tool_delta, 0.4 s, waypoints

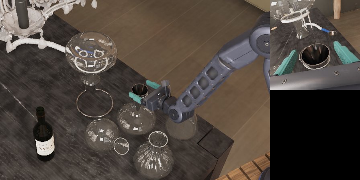R 138 1409 1229, -68 27 69, 71 0 70, 92. Camera 1633, 6 75 65, 100 -8 0

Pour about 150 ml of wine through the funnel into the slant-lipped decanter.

R538498480500500500518
